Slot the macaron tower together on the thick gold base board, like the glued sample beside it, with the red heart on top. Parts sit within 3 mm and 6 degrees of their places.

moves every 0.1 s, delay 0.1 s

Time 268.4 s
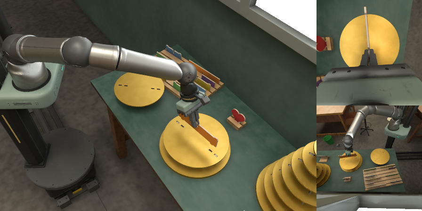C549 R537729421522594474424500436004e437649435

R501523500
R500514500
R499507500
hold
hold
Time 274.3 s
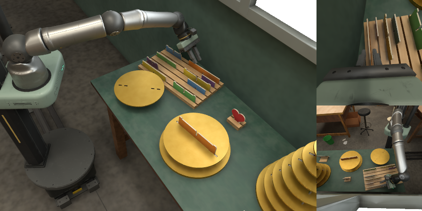C549 R552744535548576457427508432020e452672511

R500500500
hold
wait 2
R500505501
R500512501
R500520501
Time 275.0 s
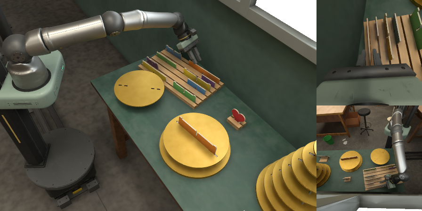C549 R552746535548576457427508432020e452673511

R500524500
R500522500
R500514500
R500506501
hold
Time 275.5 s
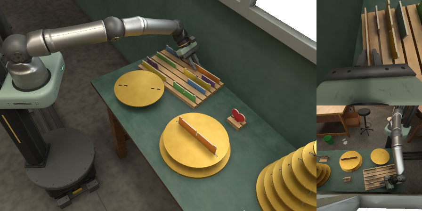C549 R552756535548576457427508432020e452680513

R500500500
hold
R500500500501500500480
hold
hold
hold
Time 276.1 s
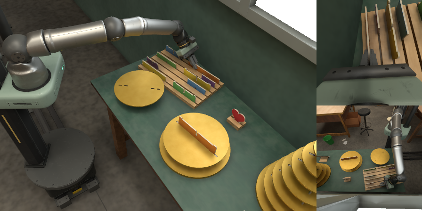C549 R552756535548576458427508432004e452680513

hold
hold
R500493500
R500485499
R500471495498498497500
R499461489496496494500
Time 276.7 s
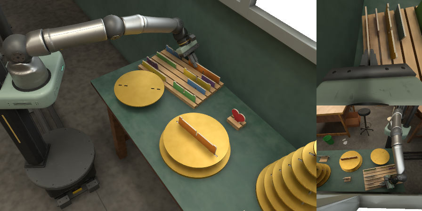C549 R552749534550575457428509431004e453673511

R498460478492492490500
R497465467488488486500
R496473462487487483500
R496479459488486482500
R497482457489484482500
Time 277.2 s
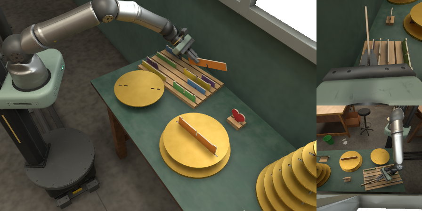C549 R550732519574552457445510417004e449650502

R497481455490483482500
R496481455493482483500e494480467
R496481454497481485500e496485456
R495480453501480486500e494487449
R494481456503478488500e492491444
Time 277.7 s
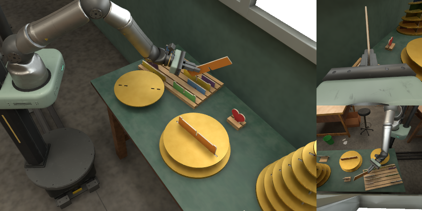C549 R548721493596520482480511403004e445636486

R493482456503478491500
R492483455503478493500
R492484454502478496500
R492486453500478499500
R491487453498478501500
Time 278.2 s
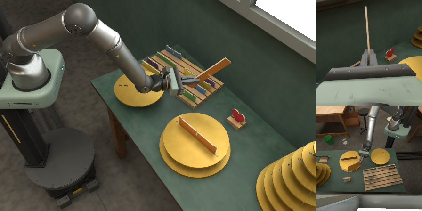C549 R543713468597508523522516404004e437632456

R490489452496479504500
R490493450493481508500
R490498450489484512500
R489503451485487515500
R489505453483489516500
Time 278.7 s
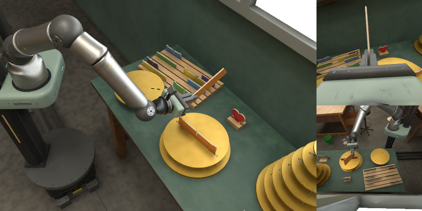C549 R536709441581528552552510415004e429632440

R490507456482491517500
R491509460481493518500
R492510464482494517500
R494511468483495515500
R497511477488496511500
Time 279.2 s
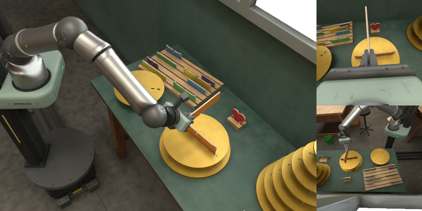C549 R531714418557568547562502422004e433635442

R498509487493497507500
R499506494496499503500
hold
hold
hold
